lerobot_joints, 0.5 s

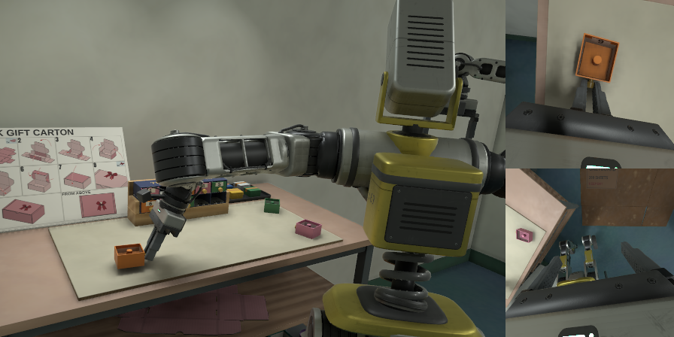R joints 147 46 -116 108 -49 96 -125, 352 -197 342, 0 0 -100, 0 -100 0, 110. L joints 87 136 -112 129 -125 82 -60, 72 559 36, -21 35 -91, 86 51 0, 12. Torso joints 371. Base. Camera -832 280 490, 97 5 -23, 7 -99 9
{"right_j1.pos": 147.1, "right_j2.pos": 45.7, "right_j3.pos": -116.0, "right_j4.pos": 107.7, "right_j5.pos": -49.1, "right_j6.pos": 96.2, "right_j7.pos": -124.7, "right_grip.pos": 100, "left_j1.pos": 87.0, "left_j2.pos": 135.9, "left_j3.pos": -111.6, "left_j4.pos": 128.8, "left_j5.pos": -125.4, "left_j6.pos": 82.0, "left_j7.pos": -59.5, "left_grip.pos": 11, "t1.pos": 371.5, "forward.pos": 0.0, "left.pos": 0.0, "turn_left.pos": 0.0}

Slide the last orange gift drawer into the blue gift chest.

{"right_j1.pos": 147.1, "right_j2.pos": 45.7, "right_j3.pos": -116.0, "right_j4.pos": 107.7, "right_j5.pos": -49.1, "right_j6.pos": 96.2, "right_j7.pos": -124.7, "right_grip.pos": 100, "left_j1.pos": 86.0, "left_j2.pos": 127.7, "left_j3.pos": -105.1, "left_j4.pos": 137.8, "left_j5.pos": -125.0, "left_j6.pos": 84.3, "left_j7.pos": -68.7, "left_grip.pos": 0, "t1.pos": 371.6, "forward.pos": 0.0, "left.pos": 0.0, "turn_left.pos": 0.0}
